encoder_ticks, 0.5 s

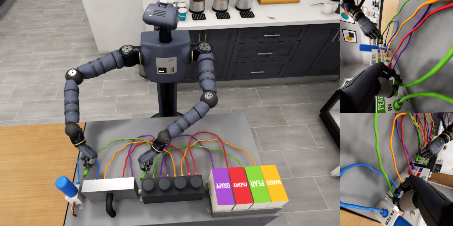R joints 90 65 -107 74 120 -36 -114, 654 -451 957, 67 -29 -68, 9 95 -31, 0, tips 15 41 123, 16 59 127, 6 45 62, -10 43 56, -22 42 51. L joints 79 2 -101 60 67 -24 -28, 677 -137 922, 62 0 -78, -4 100 -3, 0, tips 9 -46 122, 25 -54 125, 7 -46 62, -10 -44 55, -22 -42 50. Torso joints 725. Base. Camera 1167 -15 2052, -62 2 -79, 5 100 -2
3073,2785,829,2890,3417,1643,756,0,15,41,123,16,59,127,6,45,62,-10,43,56,-22,42,51,2952,2069,904,2727,2810,1771,1734,0,9,-46,122,25,-54,125,7,-46,62,-10,-44,55,-22,-42,50,725,0,0,2048

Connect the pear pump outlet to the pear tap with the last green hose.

3075,2786,828,2891,3416,1641,758,0,21,80,100,26,13,97,6,45,62,-11,44,55,-22,42,51,2954,2015,925,2733,2555,1573,2033,0,17,-61,116,20,-37,117,7,-45,63,-10,-43,55,-22,-42,50,723,0,0,2048
